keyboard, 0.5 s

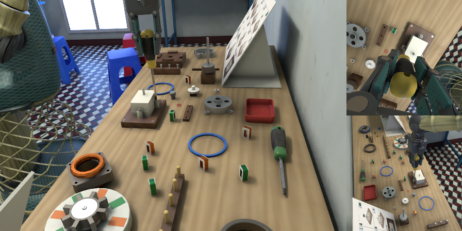R -81 217 734, 0 100 1, -100 0 5, 30. Camera 423, -4 51 86, 100 8 0

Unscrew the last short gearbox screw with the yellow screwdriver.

> a2 r10 e27 x9
